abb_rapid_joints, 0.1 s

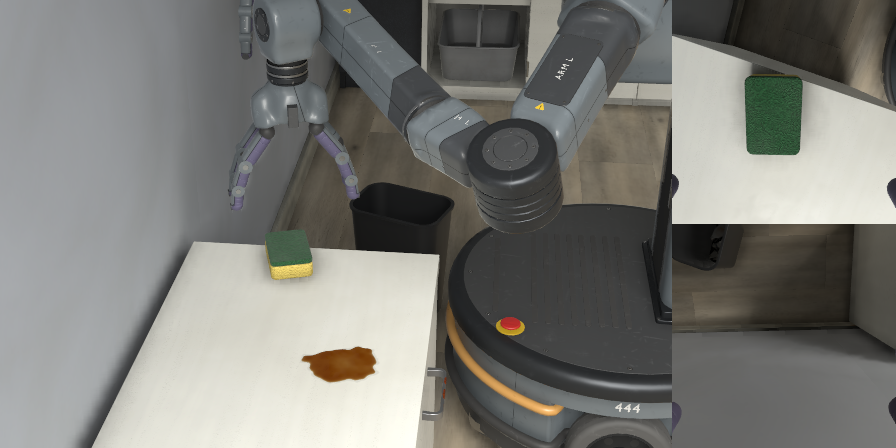R joints 84 35 -74 105 88 -103 -20, 614 -56 684, 0 0 -100, 0 100 0, 151, tips 22 -87 176, 22 87 176, -22 87 176, -22 -87 176. L joints 34 59 -40 127 68 -103 71, 526 249 549, 0 0 -100, -96 -29 0, 151, tips 22 88 176, 22 -88 176, -22 -88 176, -22 88 176. Torso joints 268. Camera 229 1717 1341, 14 -86 -50, -99 -14 -2
T_ROB_R: MoveAbsJ [83.8,34.6,-74.3,105.1,88.2,-103.1,-20.4], vmax, fine, tool0;
T_ROB_R: g_MoveTo 151.3;
T_ROB_R: Set_thumb [22.1,-87.4,176.0];
T_ROB_R: Set_index [22.1,87.2,176.1];
T_ROB_R: Set_middle [-22.1,87.2,176.1];
T_ROB_R: Set_ring [-22.1,-87.2,176.1];
T_ROB_L: MoveAbsJ [34.0,59.2,-40.2,127.4,68.5,-103.4,70.9], vmax, fine, tool0;
T_ROB_L: g_MoveTo 151.3;
T_ROB_L: Set_thumb [22.1,87.6,175.9];
T_ROB_L: Set_index [22.1,-87.6,175.9];
T_ROB_L: Set_middle [-22.1,-87.6,175.9];
T_ROB_L: Set_ring [-22.1,87.6,175.9];
Set_torso [268.2];

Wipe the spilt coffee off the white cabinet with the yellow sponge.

T_ROB_L: MoveAbsJ [32.2,59.1,-41.6,126.5,66.1,-101.1,70.3], vmax, fine, tool0;
T_ROB_L: g_MoveTo 133.8;
T_ROB_L: Set_thumb [22.1,75.3,175.9];
T_ROB_L: Set_index [22.1,-75.3,175.9];
T_ROB_L: Set_middle [-22.1,-75.3,175.9];
T_ROB_L: Set_ring [-22.1,75.2,175.9];
